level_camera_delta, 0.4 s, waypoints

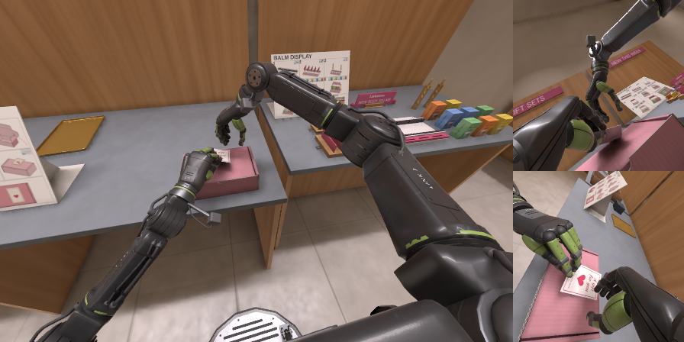R -77 365 494, 7 100 -1, -98 7 21, 36, tips 15 21 124, 21 73 125, 4 72 126, -12 72 122, -27 75 109. L -121 381 418, 25 50 83, -16 87 -47, 0, tips 16 -41 124, 21 -51 125, 4 -52 125, -12 -47 121, -27 -49 110. Base. Camera 1356, 0 71 70, 100 0 0

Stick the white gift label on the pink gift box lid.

R469535492499488495500t500501500i500500500m500499500r500499500l500500500 L502525489500500500500t500492498i499508497m500503498r500500500l500500500 B500500500
